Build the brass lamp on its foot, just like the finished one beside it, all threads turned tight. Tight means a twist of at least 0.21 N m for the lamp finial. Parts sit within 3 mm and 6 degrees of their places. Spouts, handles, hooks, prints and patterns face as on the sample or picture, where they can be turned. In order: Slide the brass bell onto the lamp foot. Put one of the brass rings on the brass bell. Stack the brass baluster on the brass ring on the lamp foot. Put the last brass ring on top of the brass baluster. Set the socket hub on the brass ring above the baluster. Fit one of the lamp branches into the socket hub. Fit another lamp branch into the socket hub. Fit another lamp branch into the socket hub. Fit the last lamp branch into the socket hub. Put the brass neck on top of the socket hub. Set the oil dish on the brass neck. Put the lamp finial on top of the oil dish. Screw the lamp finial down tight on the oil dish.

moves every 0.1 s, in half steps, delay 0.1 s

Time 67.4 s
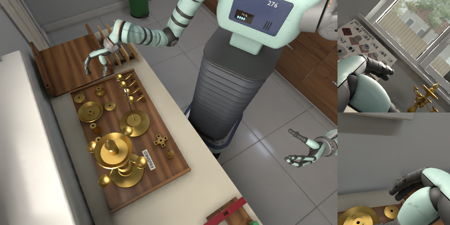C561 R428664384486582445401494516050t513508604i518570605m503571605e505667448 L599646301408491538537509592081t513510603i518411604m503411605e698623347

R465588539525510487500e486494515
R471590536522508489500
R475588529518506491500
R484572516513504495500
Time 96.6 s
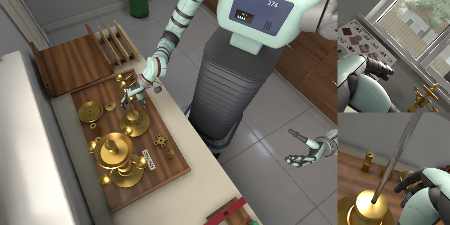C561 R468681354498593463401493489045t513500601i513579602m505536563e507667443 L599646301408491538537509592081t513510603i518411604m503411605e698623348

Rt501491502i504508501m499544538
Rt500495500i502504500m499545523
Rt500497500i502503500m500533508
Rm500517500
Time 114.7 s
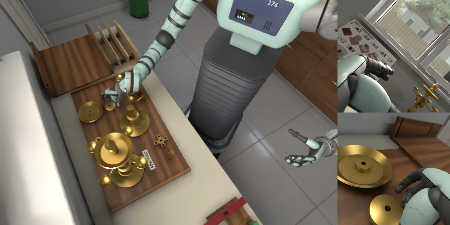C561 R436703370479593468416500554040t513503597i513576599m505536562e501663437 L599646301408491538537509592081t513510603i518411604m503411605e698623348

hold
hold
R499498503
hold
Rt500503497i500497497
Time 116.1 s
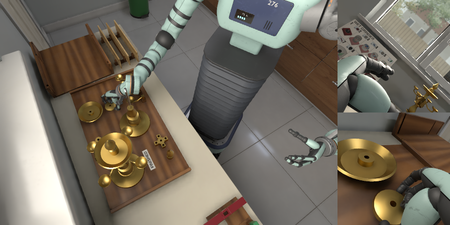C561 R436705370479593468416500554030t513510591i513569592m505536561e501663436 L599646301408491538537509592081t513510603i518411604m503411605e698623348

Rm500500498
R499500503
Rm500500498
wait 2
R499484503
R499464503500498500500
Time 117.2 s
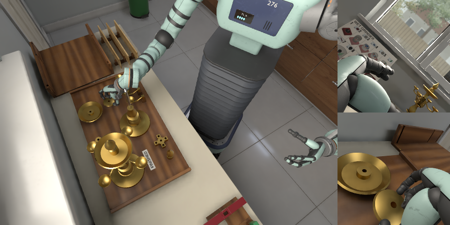C561 R437690370483593468412500547028t513512591i513568591m505536558e500662438 L599646301408491538537509592081t513510603i518411604m503411605e698623348

R521390497505478497500e494494483
R524390493505476497500t501508498i501491498e496490470
R528392488505474497500e499486459
R532394483506472499500t501509498i502489498m500500498e500484446
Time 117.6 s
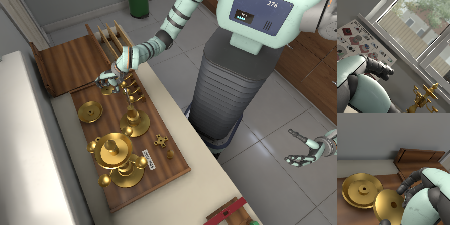C561 R442667369490595469405500531028t512512591i513568591m505537556e499661432 L599646301408491538537509592081t513510603i518411604m503411605e698623348

R536396478506472499500e504480432
R540398474506472499500t501510498i502488497m500500498e509474422
R546402468506472499500e519468414
R551410460507474500500e525464410
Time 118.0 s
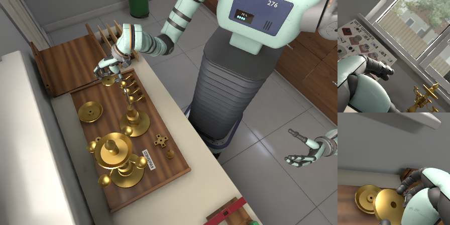C561 R451646363497596472401500511028t512512591i513568592m505537554e501655416 L599646301408491538537509592081t513510603i518411604m503411605e698623348

R557422452507476500500e532462413
R560438448504476500500
R553466452503480501500t501511497i501487496m500501499
R542494461503486501500
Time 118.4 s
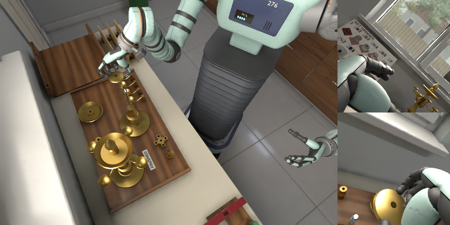C561 R462632354502597476400500494028t512512591i513568592m505537554e507649403 L599646301408491538537509592081t513510603i518411604m503411605e698623348

R522516478502492499500
R508526493
R501518502500498500500
hold
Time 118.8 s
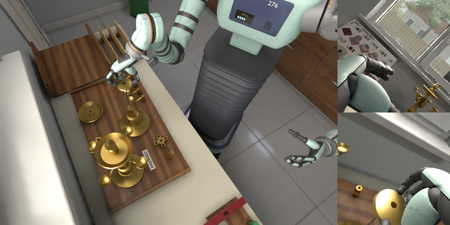C561 R468635348503597478401500487028t513513591i513568592m505538553e509650403 L599646301408491538537509592081t513510603i518411604m503411605e698623348

hold
hold
R498500504
R495506503
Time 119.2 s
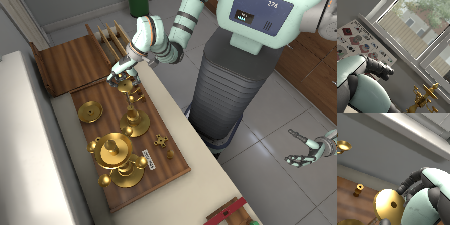C561 R468636348503598478401500487028t513513591i513568592m505538553e509650403 L599646301408491538537509592081t513510603i518411604m503411605e698623348

R495508503
R498506504
R500506504
R500506504
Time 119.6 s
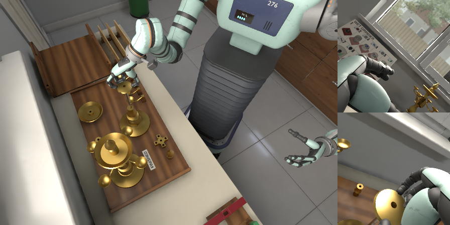C561 R467638348503598478401500487028t513513591i513568592m505538553e508651405 L599646301408491538537509592081t513510603i518411604m503411605e698623348

hold
R499498503
hold
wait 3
R499502503503500501500
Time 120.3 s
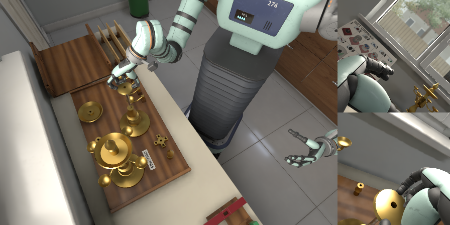C561 R467639348503597478401500487028t513513591i513568592m505538553e507652406 L599646301408491538537509592081t513510603i518411604m503411605e698623348

R499510503505500501500
R499516503499500498500e486508520
R499520503489500497500
R499524505480500498500
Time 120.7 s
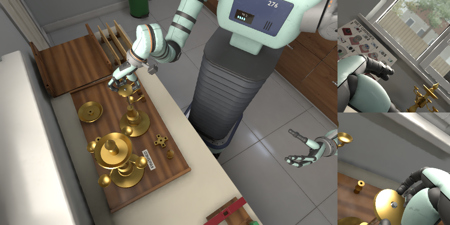C561 R467642348503598478401500487028t513513591i513568591m505538553e506653408 L599646301408491538537509592081t513510603i518411604m503411605e698623348

R499536505476500496500
R498552504482500497500
R499568503490500499500
R499574503e488518558
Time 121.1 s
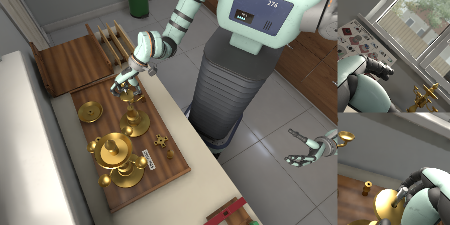C561 R467652348505594465401500487028t513513591i513568591m505538553e503658420 L599646301408491538537509592081t513510603i518411604m503411605e698623348

R499570503e489512548
R499554503
R499538503
R499522503
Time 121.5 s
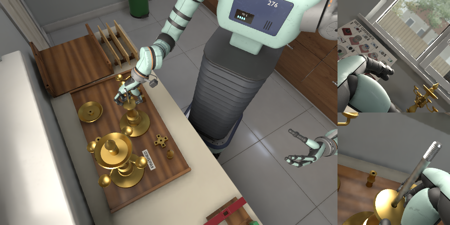C561 R467666348505593464401500487028t513513591i513568591m505538553e501661430 L599646301408491538537509592081t513510603i518411604m503411605e698623348

R499514503
R499508503
hold
hold
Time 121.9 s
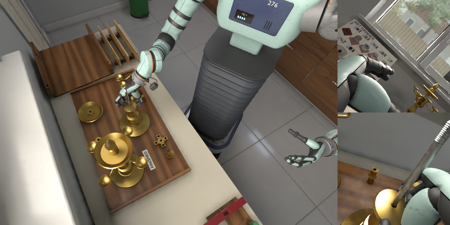C561 R467669348505593464401500487028t513513591i513568591m505538553e501662432 L599646301408491538537509592081t513510603i518411604m503411605e698623348

hold
Rt501510498i501490500
Rt502506505i500496507m500499501
Rt501496512i499508513m500499504
Rt501484512i499518510m500500505
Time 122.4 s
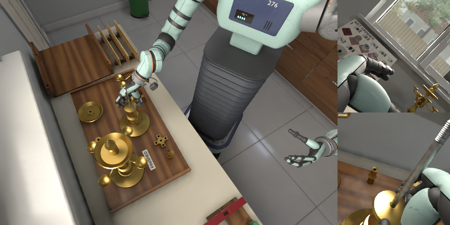C561 R467669348505593464401500487028t513513594i512569596m505538554e501662432 L599646301408491538537509592081t513510603i518411604m503411605e698623348

Rt495479507i500518505m500500505
Rt499482501i501511500m500500505
Rt500490499m500499504
Ri501501500m500499503
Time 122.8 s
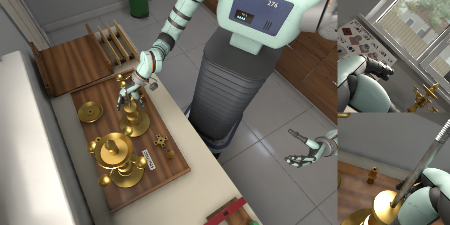C561 R467669347505593464401500487058t512492604i512588604m505537560e501662432 L599646301408491538537509592081t513510603i518411604m503411605e698623347

hold
Rt500499500
hold
R498490508t500509501i500495501
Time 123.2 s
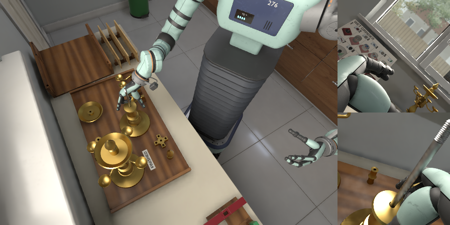C561 R467669348505593464401500487061t513489603i513589604m505536562e501662432 L599646301408491538537509592081t513510603i518411604m503411605e698623348

R497478523t500512501i500489501
R503470536500502500500t500513501i500489501
R516464542500506500500i500488500
R539464542500512500500t500506499i500494500e539518495
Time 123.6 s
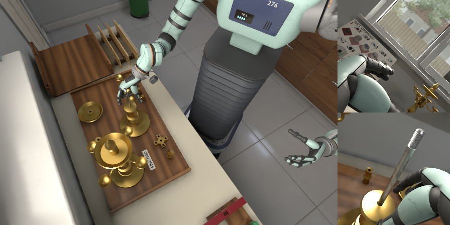C561 R468663354504593464401500489040t513503606i513576605m505536562e504664433 L599646301408491538537509592081t513510603i518411604m503411605e698623348

R566470535497516499500t500503498i500495500e550520491
R583486518497518499500t500498500i500495500e556518485
R588504496500520500500t500506500i500489500m500500498e566516477
R584524473500520500500t500501500i500498500m500501500e563510474
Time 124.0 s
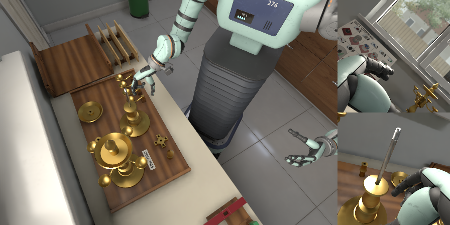C561 R485660357499592462400500502035t513505605i513568605m505536562e516668430 L599646301408491538537509592081t513510603i518411604m503411605e698623348

R571542455497520499500t500510500i500494500m500500499e551504472
R555552444497520499500t500499500i500506500m500500501e534498471
R537560438497518499500m500500501e517492466
R524564434497516499500e506486464
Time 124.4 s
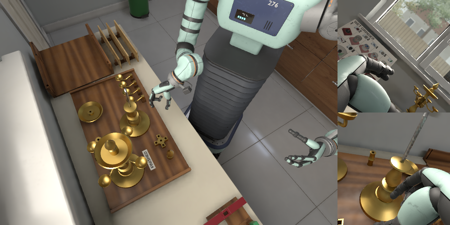C561 R497672345493592461402500517032t513509605i513569605m505537562e524667424 L599646301408491538537509592081t513510603i518411604m503411605e698623347

R513566436497516499500e499482459
R503568440497514499500
R497572444497512499500
R494566455497508499500
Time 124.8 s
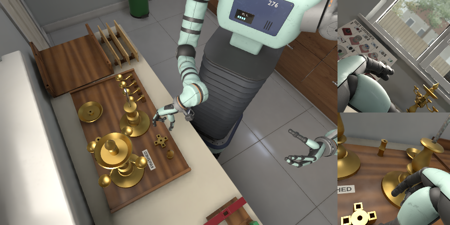C561 R498686333489592462404500527034t513507605i513571605m505537562e524664417 L599646301408491538537509592081t513510603i518411604m503411605e698623348

R493552474497504499500
R495532491
R497512499
hold
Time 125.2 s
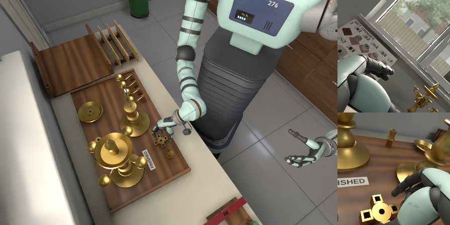C561 R498696327487591461405500530035t513507605i513571605m505537562e523661411 L599646301408491538537509592081t513510603i518411604m503411605e698623348

hold
hold
R498506501t500504500i500495500
R497512499
R497514499i500495500e491494493
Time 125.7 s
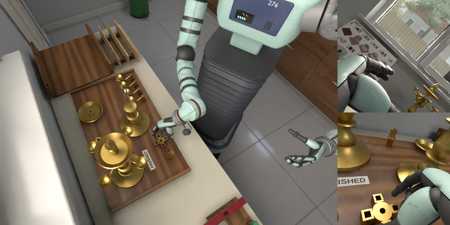C561 R497697327488591461405500530034t513507605i513571605m505537562e522661411 L599646301408491538537509592081t513510603i518411604m503411605e698623348

R499512498t500504500i500495500e491494493
R499508498i500495500
R498506501t500504500i500495500
R499502503t500504500i500495500
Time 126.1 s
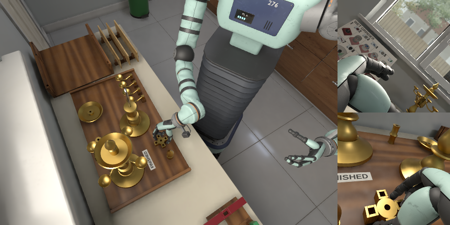C561 R497701326488591461405500530025t513513605i513563605m505537562e521660411 L599646301408491538537509592081t513510603i518411604m503411605e698623348

Rt500504500i500495500
Rt500505500i500495500
Rt500505500i499500500
Rt500506500i500501500
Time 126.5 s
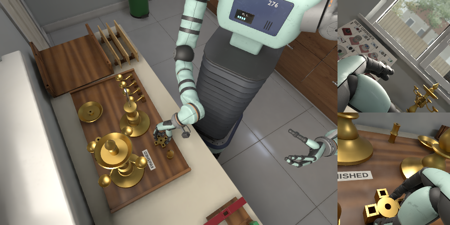C561 R497701326488591461405500530019t513517605i513559605m505537562e521660411 L599646301408491538537509592081t513510603i518411604m503411605e698623348

Rt499506500
Rt500504499i501495499
Rt500507498i501490498m500500498
Rt500510497i501486497m500500497
Rt501510497i501488497
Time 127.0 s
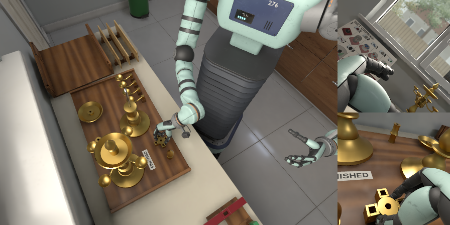C561 R497701326488591461405500530014t513521605i513558605m505537561e521660411 L599646301408491538537509592081t513510603i518411604m503411605e698623348

Rt501511497i501488497m500500497
hold
R501494502m500500497
R499478503502498499500
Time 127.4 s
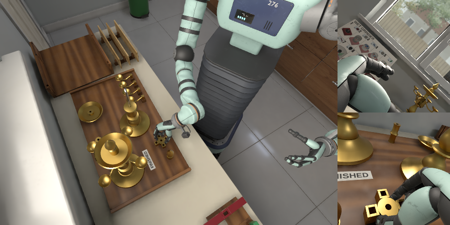C561 R497701326488591461405500530014t513521604i512558605m505537558e521660411 L599646301408491538537509592081t513510603i518411604m503411605e698623348

R499454503502494499500
R498430504500484500500m500500498
R495410508498472501500e474504518
R495404510498466501500e465502519
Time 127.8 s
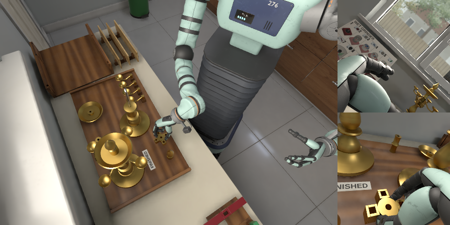C561 R497687326493591460402500518014t513521604i512558605m505537555e519661413 L599646301408491538537509592081t513510603i518411604m503411605e698623348

R494406513500466500500t501510498m500500498e466498513
R490410515500466500500e458492511
R489416513500464500500e443482511
R488420514500464500500e445480510
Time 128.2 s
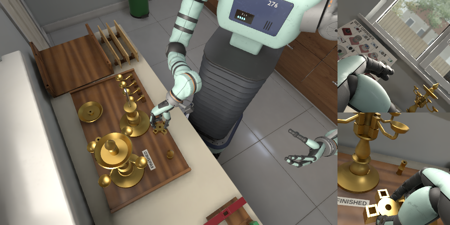C561 R496670329502591459400500495014t513521604i512557605m505537554e512661416 L599646301408491538537509592081t513510603i518411604m503411605e698623348

R485422518499464498500e455482506
R484422519499464498500e459482506
R481424519500464500500e460478503
R476426522500464500500e460474503
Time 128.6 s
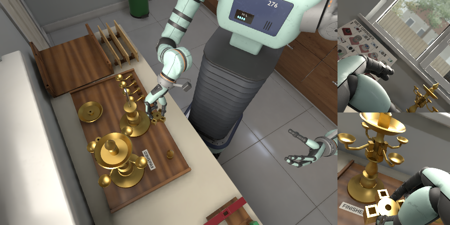C561 R493653332514591461406500467014t513520605i512557605m505537553e502657418 L599646301408491538537509592081t513510603i518411604m503411605e698623348

R474428523500464500500e459472501
R471430525500466500500e457470502
R464430526500466500500
R456434528501464497500
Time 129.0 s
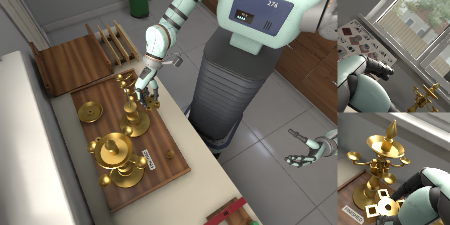C561 R487639337523591467418500443014t513520605i512557605m505537553e493651418 L599646301408491538537509592081t513510603i518411604m503411605e698623348

R451438532501464497500
R442446535500466500500
R433458536498466501500
R436486534499472498500e483488517
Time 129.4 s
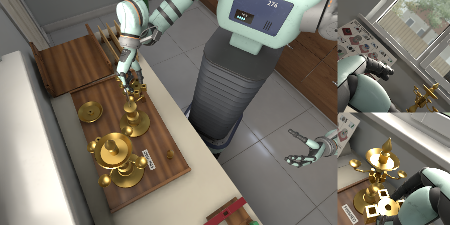C561 R474626344533591476439501421014t513520605i512557605m505537553e480641423 L599646301408491538537509592081t513510603i518411604m503411605e698623348

R447512525500478500500
R471526513500486500500t502512497i502490498m500501499
R490530506500492500500
R499518503
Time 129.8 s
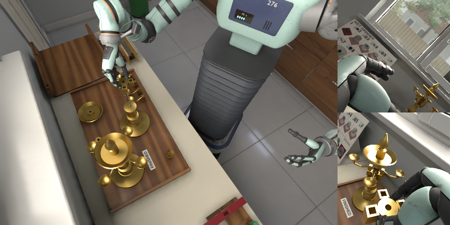C561 R466631348536591480449501414014t513521604i513558605m505538553e481643425 L599646301408491538537509592081t513510603i518411604m503411605e698623348

hold
R500498504
hold
hold
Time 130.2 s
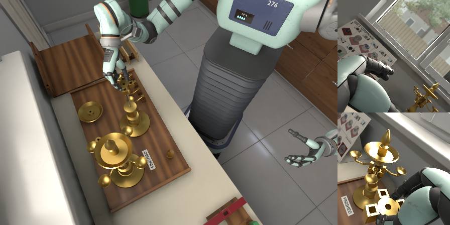C561 R466632348536591480449501414014t513521604i513558605m505538552e481643426 L599646301408491538537509592081t513510603i518411604m503411605e698623348

R499498503
R498502504
R498506504
R499506503
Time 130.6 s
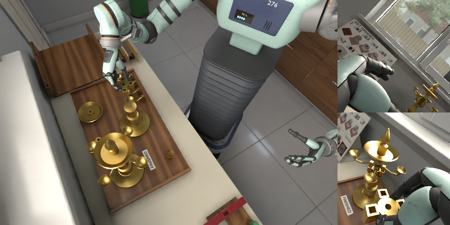C561 R466633348536591480449501414014t513521604i513558605m505538552e482644426 L599646301408491538537509592081t513510603i518411604m503411605e698623348

R499506503
R500504504
R502502503
R501498502
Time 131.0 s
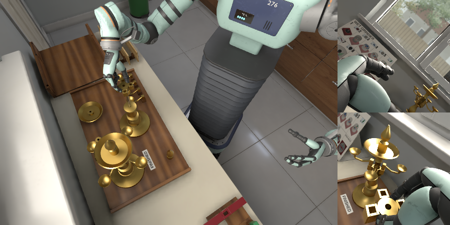C561 R466635348536591480449501414014t513521604i513558605m505538552e483645427 L599646301408491538537509592081t513510603i518411604m503411605e698623348

hold
hold
R502502503498498504500
R502510503498496508500
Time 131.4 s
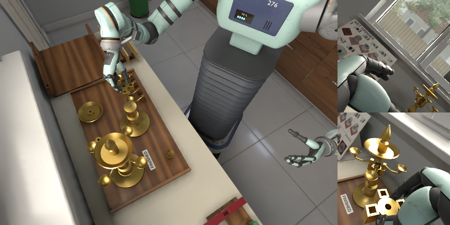C561 R466635348535591480449501414014t513521604i513558605m505538552e483645426 L599646301408491538537509592081t513510603i518411604m503411605e698623348

R502520503497498507500e519520500
R502530503e524526502
R502546503
R499560503
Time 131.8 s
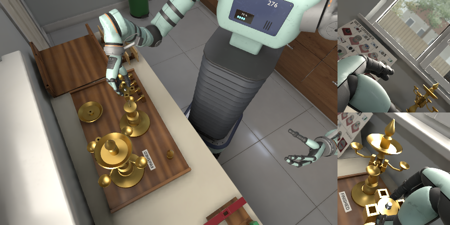C561 R466641348532592479451497413014t513521604i513558605m505538552e486649427 L599646301408491538537509592081t513510603i518411604m503411605e698623348

R499568503
R499568503
R499554503t501510498i501488497e528524509
R502538503
